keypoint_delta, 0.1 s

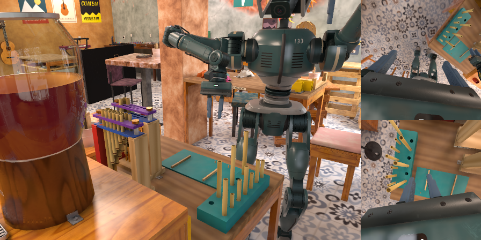R 118 326 951, -11 93 -35, -96 -1 29, 28. L 494 3 823, 0 100 0, -96 0 29, 110. Base. Camera 615, -1 34 94, 100 2 0

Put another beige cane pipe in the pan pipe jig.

R547510491514499504511500492 L500500500 B500500500
